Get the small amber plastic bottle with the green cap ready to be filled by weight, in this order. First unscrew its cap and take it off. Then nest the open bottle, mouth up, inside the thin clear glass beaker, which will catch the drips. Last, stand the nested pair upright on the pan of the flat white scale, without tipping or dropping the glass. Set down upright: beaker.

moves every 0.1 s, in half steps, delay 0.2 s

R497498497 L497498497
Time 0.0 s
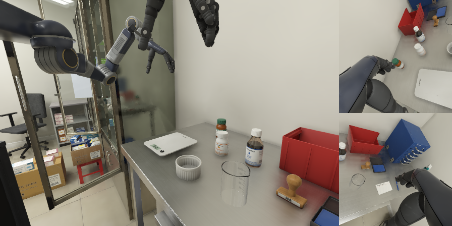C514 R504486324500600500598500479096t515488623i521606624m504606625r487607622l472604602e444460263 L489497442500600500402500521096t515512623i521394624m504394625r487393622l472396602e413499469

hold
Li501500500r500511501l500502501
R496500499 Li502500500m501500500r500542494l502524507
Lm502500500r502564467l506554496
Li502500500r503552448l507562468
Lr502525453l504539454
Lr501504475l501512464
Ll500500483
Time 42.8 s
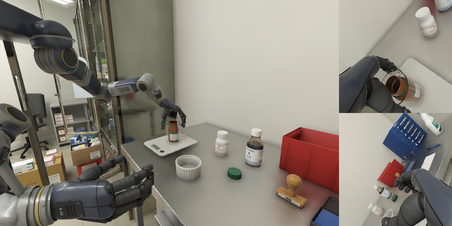C514 R480547323553500585585500447070t515504624i521589625m504589625r488590621l472592608e384531352 L503561428500600500405500470088t515505624i524402626m506402626r490459560l478460554e411523460

Lr500500502
hold
Lr500500502l501500502
L497496500
L497482500
L497462497e509480511
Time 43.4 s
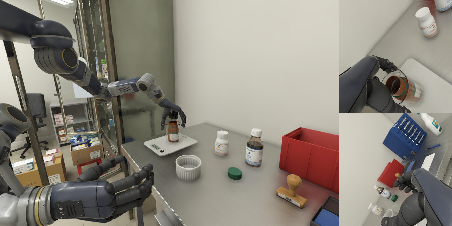C514 R480547323553500585585500447070t515504624i521589625m504589625r488590621l472592608e384531352 L503561428500600500405500470088t515505624i524402626m506402626r490460565l478461558e411523460

L496438496e516468515
L493418499e519462518
L481410493e514460517
L469412489e506462517
L457420487e499464516
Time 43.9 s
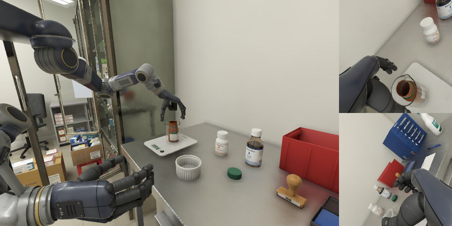C514 R480547323553500585585500447070t515504624i521589625m504589625r488590621l472592608e384531352 L503548428500600500405500470088t515505624i524402626m506402626r490460566l479461559e414517463

L452430484e497464514
L460448487
L473466491
L487482493
hold
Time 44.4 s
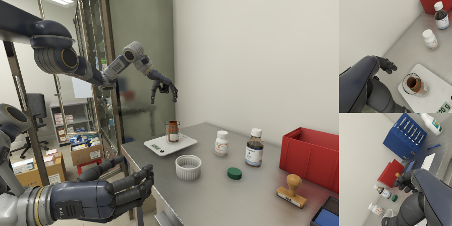C514 R480547323553500585585500447070t515504624i521589625m504589625r488590621l472592608e384531352 L493528425500600501405501470088t515505624i524402626m506402626r490460566l479461559e414507467

hold
hold
hold
hold
hold
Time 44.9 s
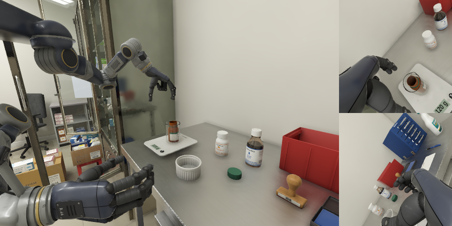C514 R480547323553500585585500447070t515504624i521589625m504589625r488590621l472592608e384531352 L492526425500600500405500470088t515505624i524402626m506402626r490460566l479461559e414506467

hold
hold
hold
hold
L496498499
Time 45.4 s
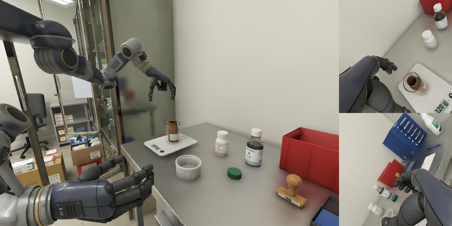C514 R480547323553500585585500447070t515504624i521589625m504589625r488590621l472592608e384531352 L492526425500600500405500470088t515505624i524402626m506402626r490460566l479461559e414506467

done
